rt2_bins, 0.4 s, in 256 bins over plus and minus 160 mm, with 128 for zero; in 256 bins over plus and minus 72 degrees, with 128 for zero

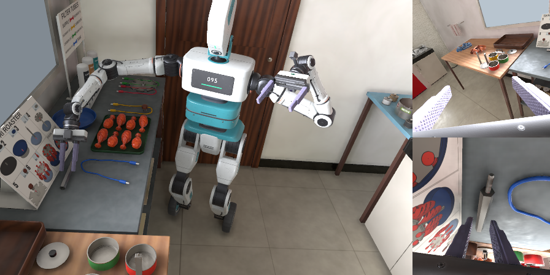R 639 -466 858, 66 25 -71, -36 93 0, 36. L 353 304 1228, 87 -31 -38, -40 -89 -19, 128. Base. Camera 1459 307 1793, -80 -18 -58, -29 95 10

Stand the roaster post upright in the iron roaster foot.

0 133 130 114 128 128 128 183 128 128 128 128 128 128 0 128 128 128
